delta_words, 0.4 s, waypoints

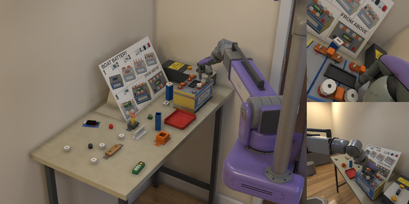R 256 1105 2129, 1 100 1, -69 0 72, 12, tips 15 26 122, 15 70 123, 6 37 86, -9 31 78, -18 32 70. Base. Camera 1245, 0 50 86, 100 0 0

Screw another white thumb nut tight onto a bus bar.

R down 10 tipnear 1 ccw 26 tipleft 1 close 3t500502500i500495499m500500500r500501500l500500500 B500500500
